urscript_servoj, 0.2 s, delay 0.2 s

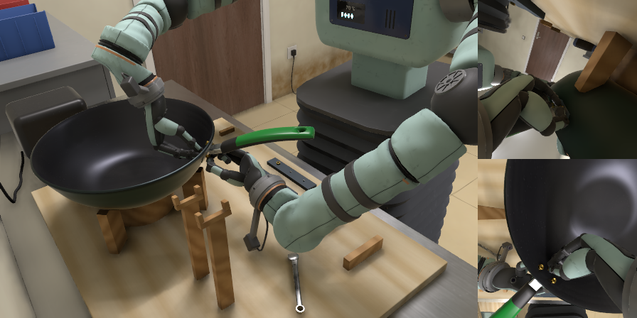R joints 74 38 -61 74 134 -103 132, 498 -48 1006, -51 72 -47, 30 -36 -88, 0, tips 12 38 103, 18 44 105, 4 44 105. L joints 76 34 -111 73 -104 -81 126, 485 -35 996, 54 -76 36, 81 59 1, 0, tips 15 -29 90, 16 -46 92, 6 -36 62. Torso joints 301. Base. Camera 831 484 1397, -52 -65 -56, -75 66 -7
servoj([1.2885, 0.6695, -1.0618, 1.2833, 2.3345, -1.7964, 2.3035]) # right
rq_move(255) # right
set_thumb([0.012, 0.038, 0.103]) # right
set_index([0.018, 0.044, 0.105]) # right
set_middle([0.004, 0.044, 0.105]) # right
servoj([1.3192, 0.5848, -1.9415, 1.2825, -1.8065, -1.4215, 2.1926]) # left
rq_move(255) # left
set_thumb([0.015, -0.029, 0.090]) # left
set_index([0.016, -0.046, 0.092]) # left
set_middle([0.006, -0.036, 0.062]) # left
set_torso([0.301])
set_base([0.000, 0.000, 0.0000])

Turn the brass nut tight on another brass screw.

servoj([1.2864, 0.6668, -1.0634, 1.2879, 2.3297, -1.7917, 2.3062]) # right
set_thumb([0.013, 0.041, 0.102]) # right
set_index([0.017, 0.041, 0.104]) # right
set_middle([0.004, 0.043, 0.105]) # right
servoj([1.3957, 0.6892, -1.9719, 1.5558, -1.7331, -0.9571, 1.1969]) # left
rq_move(254) # left
set_thumb([0.015, -0.034, 0.088]) # left
set_index([0.016, -0.041, 0.089]) # left
set_middle([0.006, -0.036, 0.058]) # left
set_base([0.000, 0.000, 0.0002])
